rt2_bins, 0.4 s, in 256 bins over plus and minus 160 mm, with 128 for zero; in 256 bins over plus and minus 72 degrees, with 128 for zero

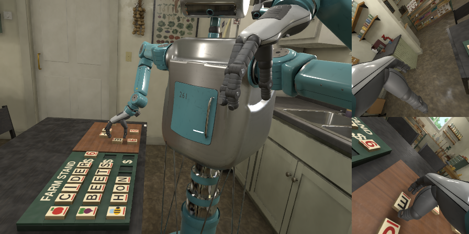R 148 -487 797, 0 0 -100, 79 -62 0, 60, tips 15 9 125, 21 84 125, 4 84 125. L 387 339 1183, 0 0 -100, -100 0 0, 96, tips 15 12 123, 21 -106 124, 4 -106 125. Base. Camera 709 509 1234, -68 -69 -27, -73 68 9

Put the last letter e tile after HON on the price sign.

0 127 128 116 128 128 127 122 128 133 128 128 124 128 128 124 128 128 128 128 128 128 128 0 128 128 128 128 128 128 128 128 128 128 128 128
